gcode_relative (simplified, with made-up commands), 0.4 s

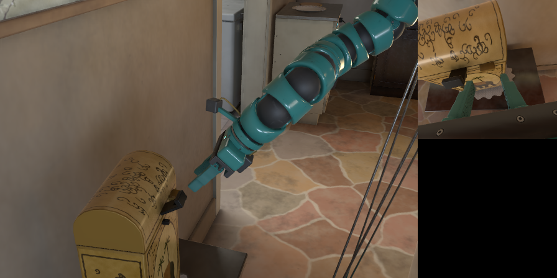R 449 327 372, 66 9 -74, 13 -99 0, 44. Camera 192 1013 824, 29 -85 -45, -95 -32 0

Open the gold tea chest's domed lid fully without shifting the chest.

G91 G1 X29.0 Y4.4 Z-31.8 A-0.2 B0.1 C-0.2 S44.4
